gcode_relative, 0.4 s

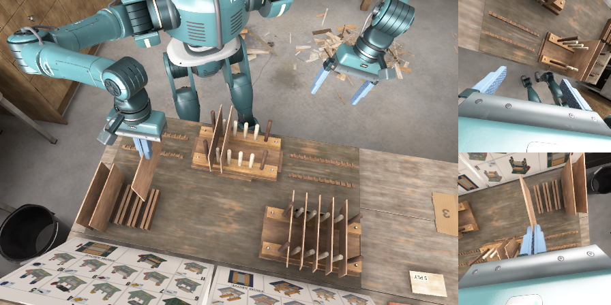R 494 -290 267, 22 -12 -97, -49 -87 0, 2. L 489 211 275, 9 -33 -94, -39 -88 27, 110. Base. Camera 841 -198 874, -42 14 -90, 32 95 0

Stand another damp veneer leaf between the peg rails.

T1 G91 G1 X-13.2 Y87.9 Z26.0 A0.4 B0.3 C-0.1 S0.0
